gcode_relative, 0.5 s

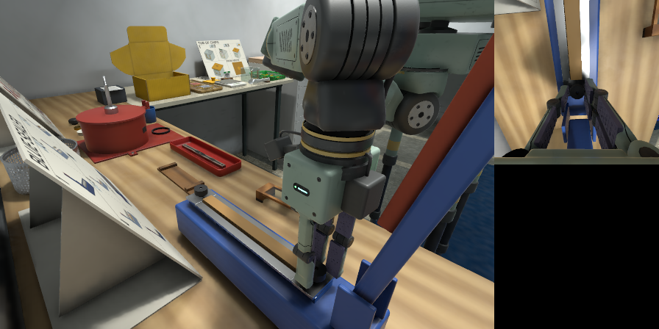R 767 141 909, 0 0 -100, -100 2 0, 27. Base. Camera 979 268 1161, -57 -69 -46, -77 64 0

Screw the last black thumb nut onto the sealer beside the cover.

G91 G1 X-0.7 Y0.4 Z0.6 A0.2 B0.1 C63.6 S30.7
